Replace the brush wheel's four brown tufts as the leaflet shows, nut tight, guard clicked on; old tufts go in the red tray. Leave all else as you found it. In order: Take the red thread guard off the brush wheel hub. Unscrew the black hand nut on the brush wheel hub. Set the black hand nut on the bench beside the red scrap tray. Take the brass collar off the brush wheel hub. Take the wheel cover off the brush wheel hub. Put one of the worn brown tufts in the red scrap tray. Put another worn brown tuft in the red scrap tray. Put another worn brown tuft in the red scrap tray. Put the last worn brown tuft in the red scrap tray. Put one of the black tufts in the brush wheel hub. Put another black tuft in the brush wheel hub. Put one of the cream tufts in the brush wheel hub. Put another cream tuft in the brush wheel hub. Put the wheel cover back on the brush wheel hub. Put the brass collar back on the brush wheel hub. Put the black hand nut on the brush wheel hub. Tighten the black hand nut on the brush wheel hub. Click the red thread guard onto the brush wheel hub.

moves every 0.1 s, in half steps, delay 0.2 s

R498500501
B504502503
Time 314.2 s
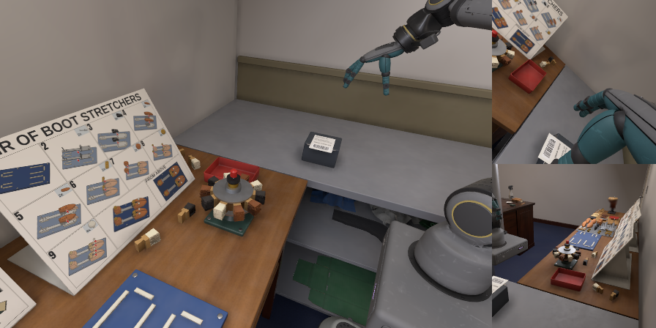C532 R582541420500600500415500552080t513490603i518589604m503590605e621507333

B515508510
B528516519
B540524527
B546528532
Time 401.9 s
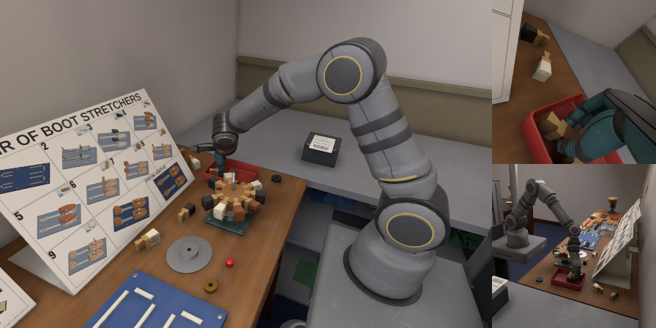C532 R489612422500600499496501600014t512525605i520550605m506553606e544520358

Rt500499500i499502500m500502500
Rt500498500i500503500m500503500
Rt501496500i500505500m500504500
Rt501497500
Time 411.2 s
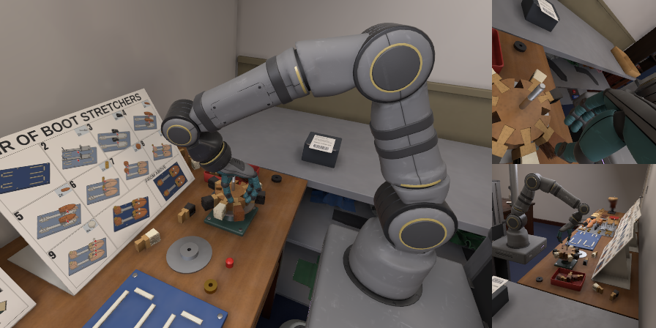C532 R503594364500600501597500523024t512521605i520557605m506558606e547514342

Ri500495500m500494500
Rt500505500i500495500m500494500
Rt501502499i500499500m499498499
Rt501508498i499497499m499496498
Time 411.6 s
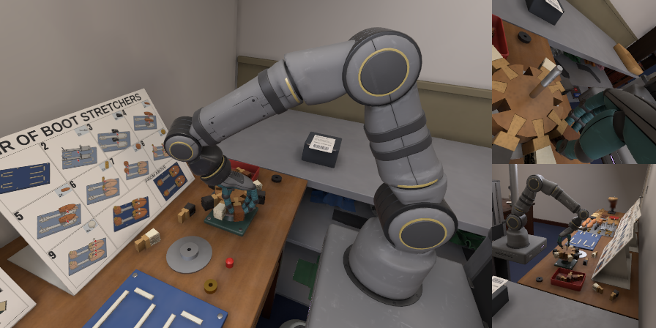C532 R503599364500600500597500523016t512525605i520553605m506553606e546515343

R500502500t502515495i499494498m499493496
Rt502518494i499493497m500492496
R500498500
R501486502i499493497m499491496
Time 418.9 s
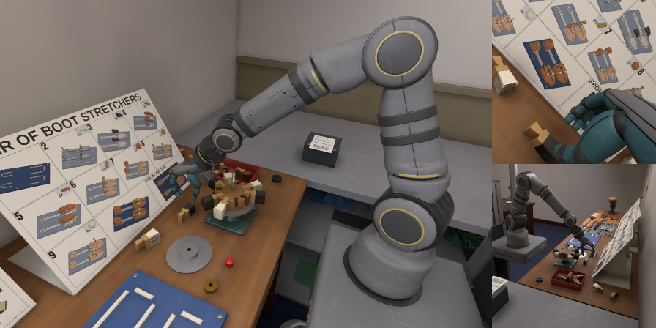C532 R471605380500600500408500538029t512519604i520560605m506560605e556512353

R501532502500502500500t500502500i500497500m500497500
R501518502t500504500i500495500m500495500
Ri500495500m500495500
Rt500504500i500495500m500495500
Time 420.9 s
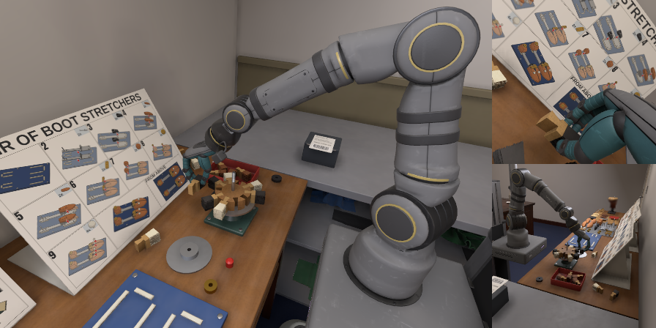C532 R482589385500600501409500541013t512525604i521550605m506551605e570507341

R602506544
R572534532500498500500
R539544519
R514534510
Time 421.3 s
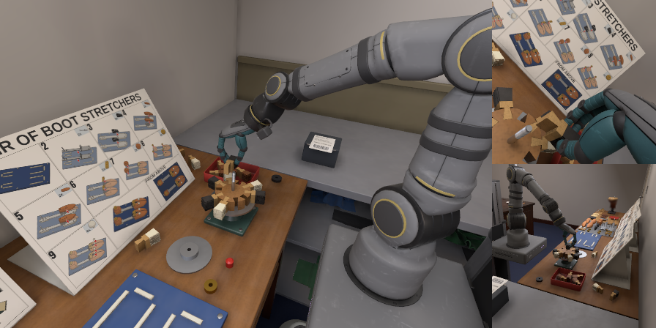C532 R502585394499600501408499538013t512525604i521550605m506551605e575506333

hold
hold
R500500500
hold
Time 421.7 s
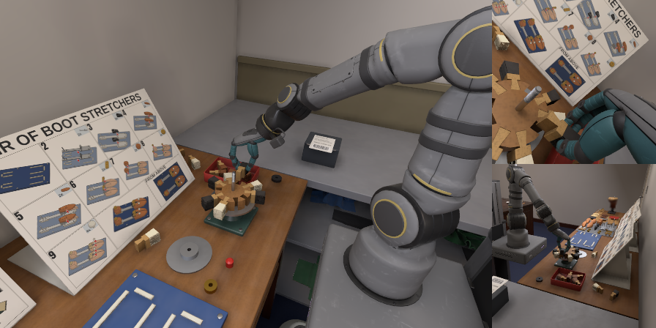C532 R505590395499600501407499538013t512525604i521550605m506551605e575506335

R500500500502500499500
R502502499504502499500
R503506497504504499500
R501508497
R499508498
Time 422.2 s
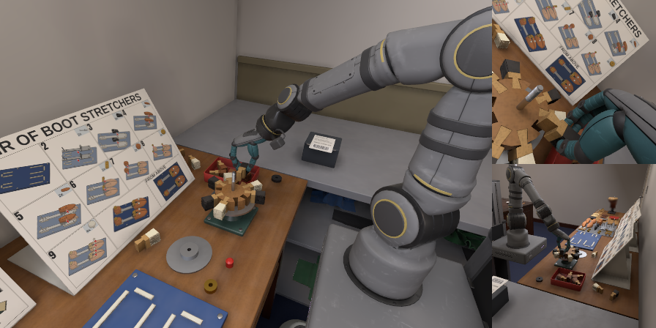C532 R506590395500600503408499539013t512525604i521550605m506551605e575506334

R498506501
R499506503
R497506503
R497504503
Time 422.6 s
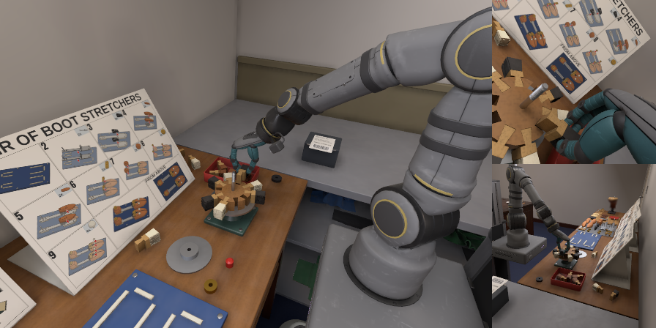C532 R506592395500600503408499540013t512525604i521550605m506551605e575506334

R499504503
R501504502
hold
hold
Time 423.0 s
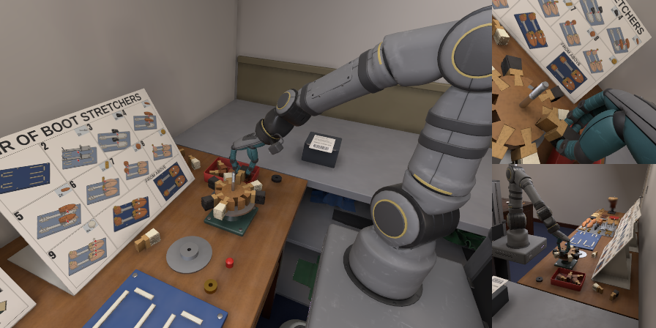C532 R506593395500600503408499540013t512525604i521550605m506551605e575506335

hold
R500512500
R500524500
R498532501
R498530501t502512496i498494498m499493497
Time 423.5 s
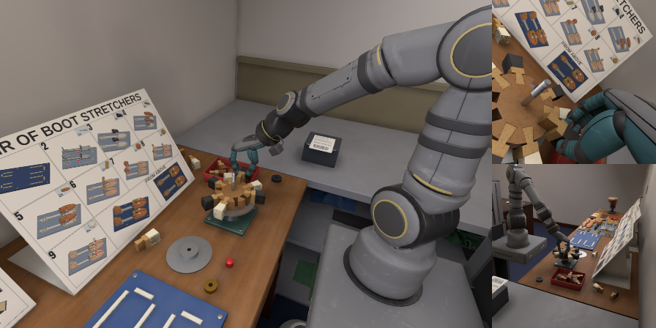C532 R506595395500600503408499540013t512525604i521550605m506551605e574506336

R498520501t501504499i499498499m500498499
R500510500t500499500i500501500m500501500
Rt500499500i501501500m500502500
Rt500499500i501502500m500502500
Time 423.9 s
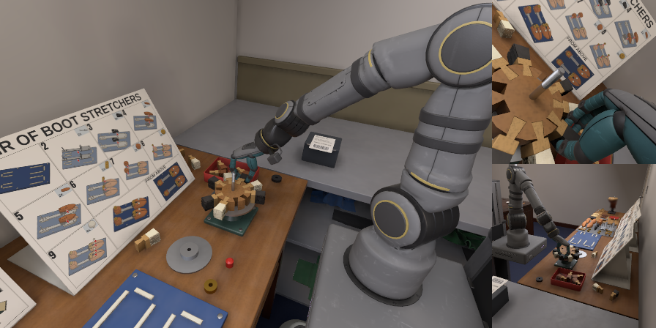C532 R505599395500600503408499540015t513523604i520551605m506552605e573506339

Rt500498500i500503500m500502500
Rt500497500i500503500m500502500
Rt500498500
R498496501t500501500
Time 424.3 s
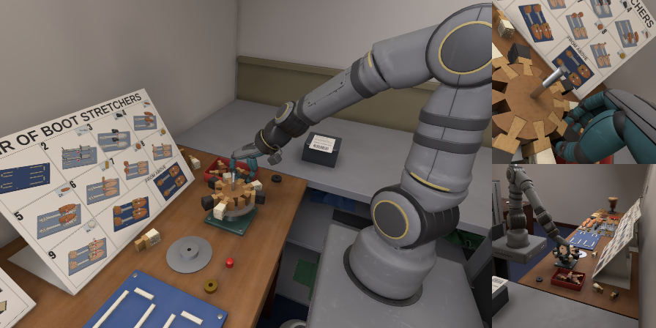C532 R506599395500600503408499540020t512521604i521553605m506554605e573506339

R498480501
R499462503t500499500i500504500m500503500
R492450512501502502500t500498500i500505500m500505500
R477452524498504505500
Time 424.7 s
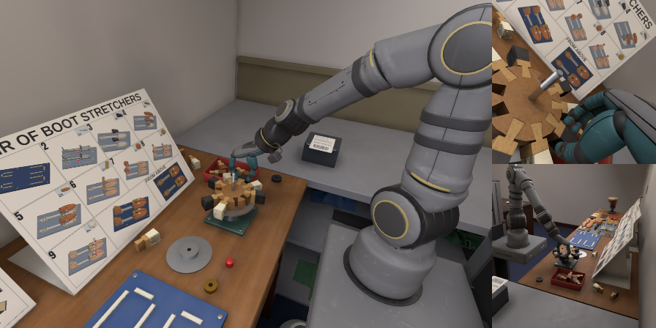C532 R505596395500600503408499540021t513522604i521555605m506556605e574506337

R451474551495506508500i499502500
R426498575492510512500t500499500
R411516594491512516500
R405522598492514518500
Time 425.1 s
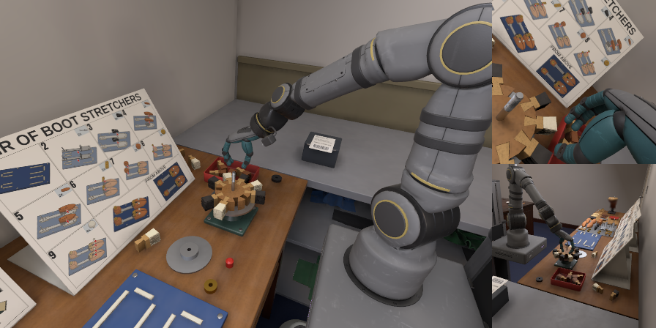C532 R498590403496600500410496543027t512520604i520559605m506560605e571507344

R405524598493514520500
R405524598493514520500
R405526598494514519500
R405526598494514519500
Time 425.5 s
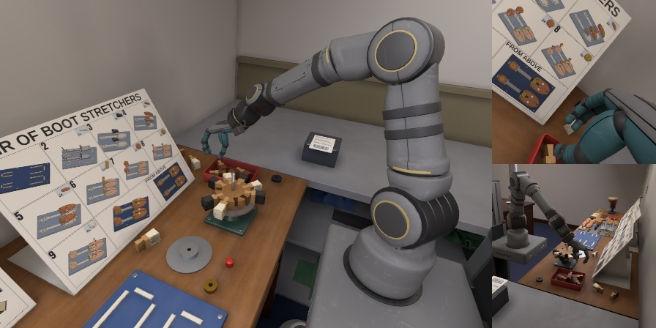C532 R480594420485599495415489551027t512519604i520559605m506560605e561515364

R405528598495514521500
R406526596495514521500
R414526588496512519500
R422522577497510516500
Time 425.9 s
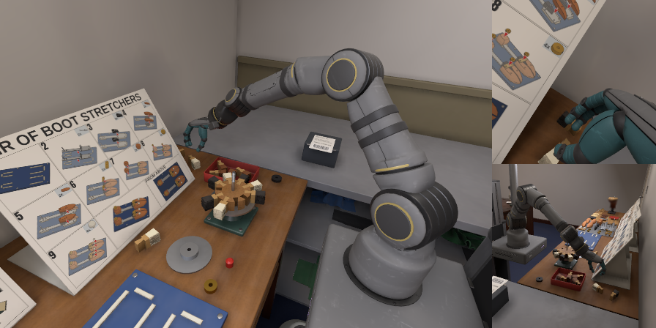C532 R462599438473596493421482559028t512519604i520559605m506560605e550530378

R440518561499508513500
R457512544500506511500
R475506524
R488502509501502504500
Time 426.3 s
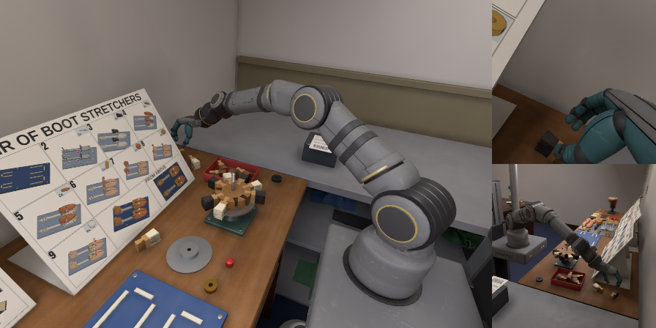C532 R450603450465593493426477563028t512519604i520559605m506560605e540547384

hold
hold
hold
R498514501497504503500
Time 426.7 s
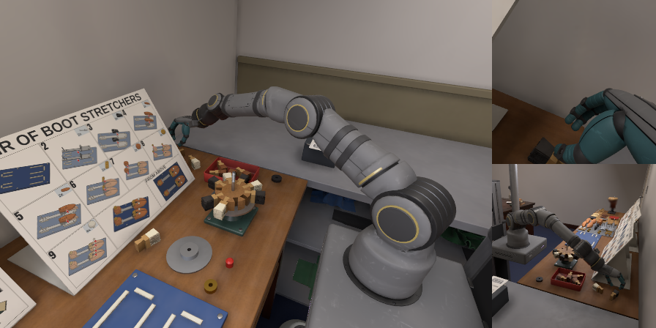C532 R449603451463593493427476564028t512519604i520559605m506560605e539549384

R497532499496508506500
R497548497494508507500
R499552496495506504500
R499544498
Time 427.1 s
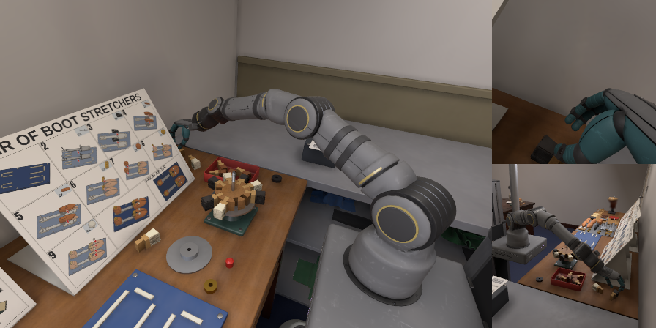C532 R448608451460592493430475567028t512519604i520559605m506560605e540551385

R500532500t500502500i500498500m500497499
R500518500t500504500i500496500m500494499
R500508500m500495500
Rt500503500i500496500m500496500
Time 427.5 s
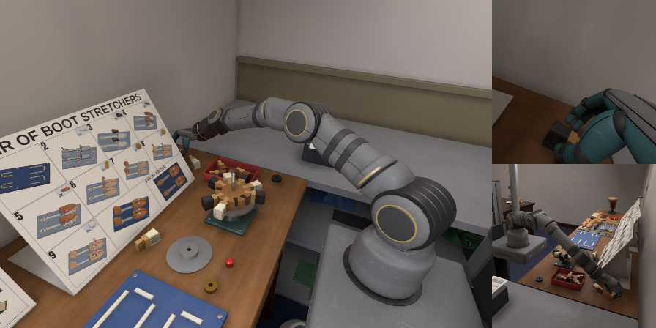C532 R448614451460591492431476568024t512521604i520558605m506557605e540554387

Rt500503500i500496500m500496500
R500500500t500503500i500496500m500495500
Rt500503500i500496500
Rt501500500i500499500m499500500
